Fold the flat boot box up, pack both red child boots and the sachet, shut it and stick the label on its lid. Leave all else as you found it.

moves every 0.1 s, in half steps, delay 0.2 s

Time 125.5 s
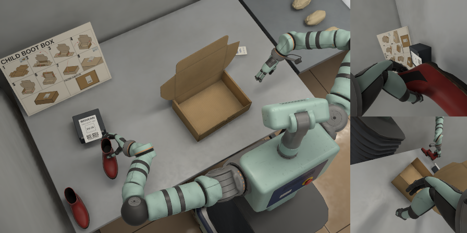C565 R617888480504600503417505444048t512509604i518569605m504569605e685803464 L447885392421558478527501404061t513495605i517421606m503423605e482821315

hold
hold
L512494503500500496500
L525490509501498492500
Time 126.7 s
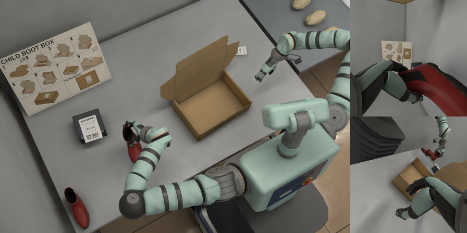C565 R617888480505600503417505444048t512509604i518569605m504569605e685803464 L469880402440578481531501405060t513495605i518421606m503424606e479824321

L592478540512494465500
L590478542510494465500
L590478542510496465500
L590480540512496465500
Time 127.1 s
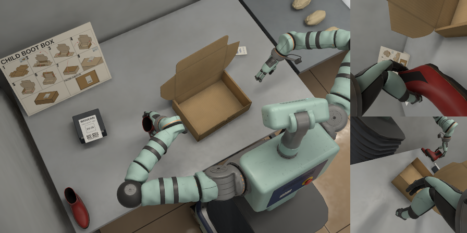C565 R617888480505600503417505444048t512509604i518569605m504569605e685803464 L492876413466593488536501407059t511494605i518421606m503425606e477830332

L590480540512496463500
L590480540512496463500t504471495
L590480540512496465500
L588482540512496465500
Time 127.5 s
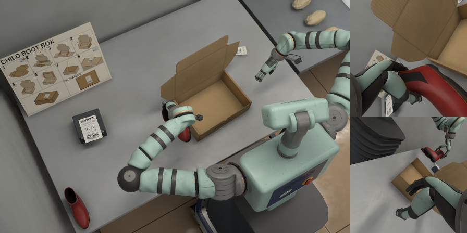C565 R617888481504600503417505444048t512509604i518569605m504569605e685803464 L513872424492600496539499408059t511494605i518421606m503425606e476834347

L586488542512494465500
L582494545512494465500
L573508550512496467500t505473496m500504500
L564524557511496469500e533572546
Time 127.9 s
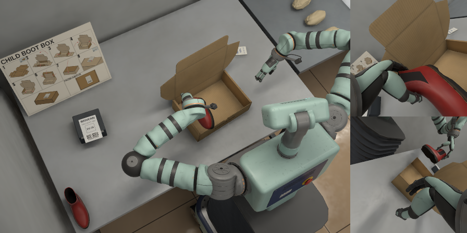C565 R617888480504600503417505444048t512509604i518569605m504569605e685803464 L533869434518598505542497409059t511494605i518421606m503425606e479839361

L556540562511496469500t505474497i498520500
L547550568511496471500t504475497m501503500
L543554569511496473500
L543556567511496473500t503473496i499521500m501504500
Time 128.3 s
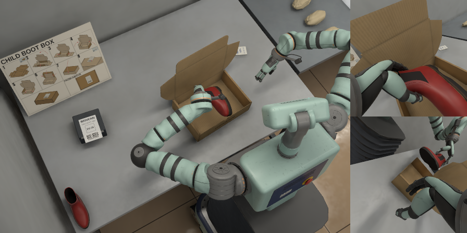C565 R617888481504600503417505444048t512509604i518569605m504569605e685803464 L547873445538592512543494410059t512494605i518421606m503425606e486853372

L540558561509496475500t503471496i499522500
L534562554508496479500t503471495i499523500
L526564539508498485500
L517568524505498490500
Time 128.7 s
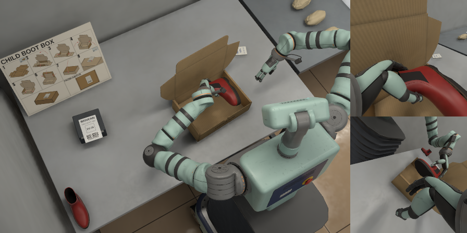C565 R617888481504600503417505444048t512509604i518569605m504569605e685803464 L558886463557580519544490411059t513495605i517421606m503425606e497868378

L511570511505498494500
L506570503
L502564498t503474496i499521500
L502554498t503476497i499519501m501503500
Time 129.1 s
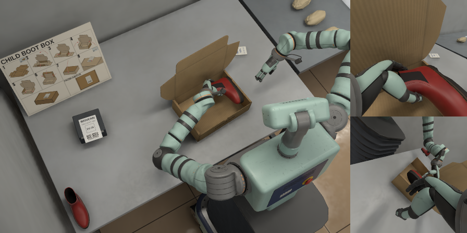C565 R617888481504600503417505444048t512509604i518569605m504569605e685803464 L563899470563574522544489411059t512494605i517421606m503425606e505879377

L502542498t503477498
L500530496t503483499i499514501m501502500
L500514498t501494500i500505501m500501500
L498502498t499500500i500499500m500500499
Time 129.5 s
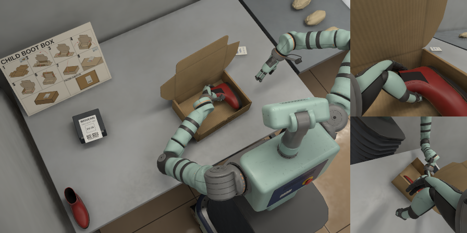C565 R617888481504600503417505444048t512509604i518569605m504569605e685803464 L565914470563574523544490411059t512494605i518420606m503425606e509884375

Lt499500500m500499500
Lt500501500i500499500m500498500
Lt500501500i500499500m500497500
Lt500506500i500496500m500494500
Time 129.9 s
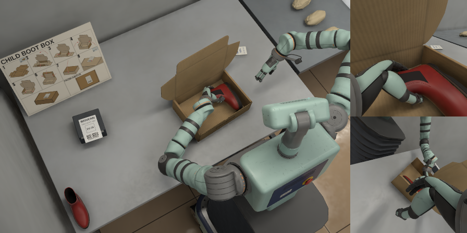C565 R617888481504600503417505444048t512509604i518569605m504569605e685803464 L565916470564574523544490411064t512497605i518418606m503424606e510885374

Lt500511499i500495499m501489499
Lt501511498i500494498m501490499
Lt501505499i500497499m501494499
Lm500499500
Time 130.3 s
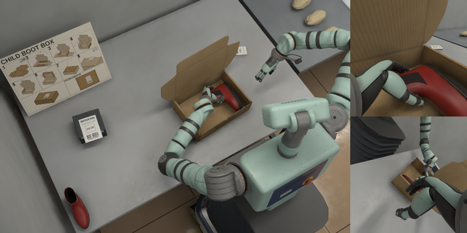C565 R617888481504600503417505444048t512509604i518569605m504569605e685803464 L565916470564574523544490411076t512504605i518414605m503417606e510885374

Lt500499501m500501500
Li499500500
Li500501501m500501500
hold
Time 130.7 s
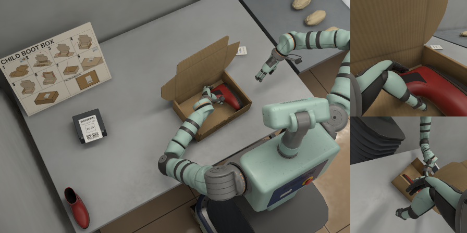C565 R617888481504600503417505444048t512509604i518569605m504569605e685803464 L565916470564574523544490411081t513509604i518412605m504412605e510885374

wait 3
L498496498
hold
hold
L483474492
L469450487
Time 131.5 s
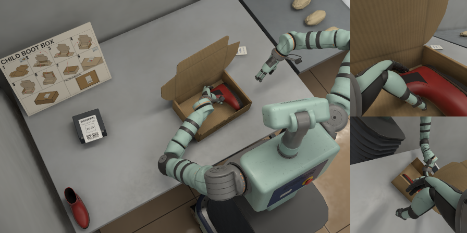C565 R617888481504600503417505444048t512509604i518569605m504569605e685803464 L564916470564574523544490411081t513508604i518414605m504413605e510885374

L468438480e458466493
L472432477
L479430470
L482430464498500504500t500501500i500498500m500498500
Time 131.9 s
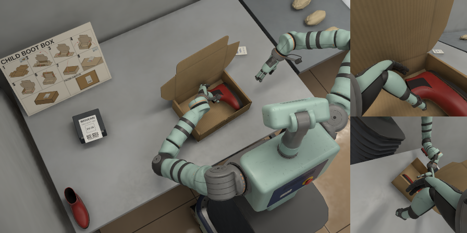C565 R617888481504600503417505444048t512509604i518569605m504569605e685803464 L559906467563574524545490411081t513508604i518414605m504413605e504881373

L473438455495500510500t500502499i500497499m500497500
L461452447494502513500
L446468442492502517500
L432484438487502523500
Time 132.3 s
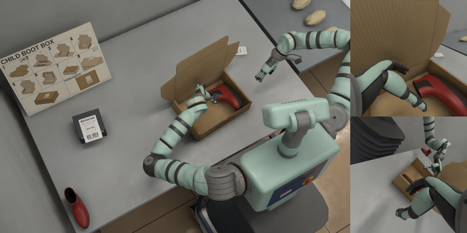C565 R617888481504600503417505444048t512509604i518569605m504569605e685803464 L554894460561576523545490411081t513509604i518412605m504412605e495873369

L425494435487502527500
L423498433487502529500
L421498433485500529500
L421498435485500527500
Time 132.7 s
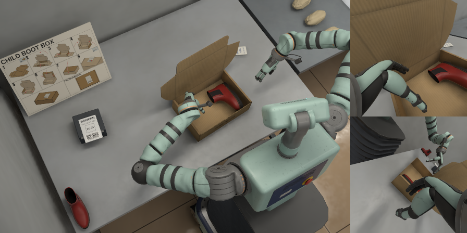C565 R617888480504600503417505444048t512509604i518569605m504569605e685803464 L540890447548586516546491411081t513510603i518413605m504410605e485863359

L421500435487502527500
L421500433487502529500
L421500433485500529500
L421500435485500529500
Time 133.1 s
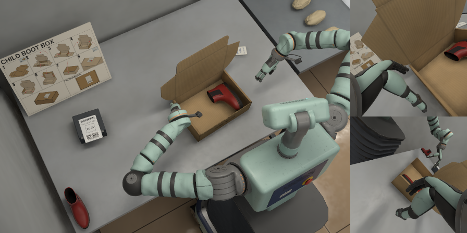C565 R617888480504600503417505444048t512509604i518569605m504569605e685803464 L520891430526596506547492412081t513510603i518412605m504410605e479851346

L423500435487502529500
L423500435487502529500
L423500435487500529500
L423500435487500529500
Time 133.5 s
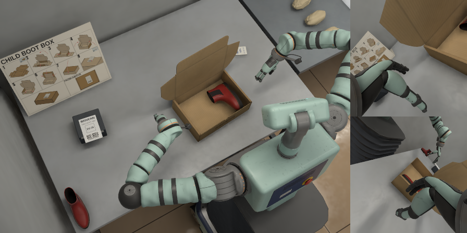C565 R617888480504600503417505444048t512509604i518569605m504569605e685803464 L504891417508600497548493412081t513510603i518412605m504410605e477839332

L423500435487500529500
L423500435487500529500
L423500435487500527500
L423500435487502529500
